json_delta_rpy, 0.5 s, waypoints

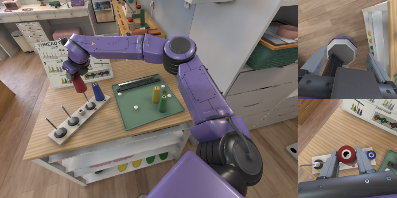R 717 -132 257, 59 19 -79, 31 -95 -1, 41. L 427 278 228, 0 0 -100, 56 -83 0, 94. Base. Camera 109 -53 641, 50 -45 -74, -67 -74 0

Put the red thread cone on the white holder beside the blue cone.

{"right": {"position": {"x": 1.0, "y": -0.9, "z": -74.6}, "grip": 0.33}, "left": {"position": {"x": -0.1, "y": 0.1, "z": 0.0}}, "base": {"forward": 0.2, "left": 0.0, "turn_left": 0.0}}
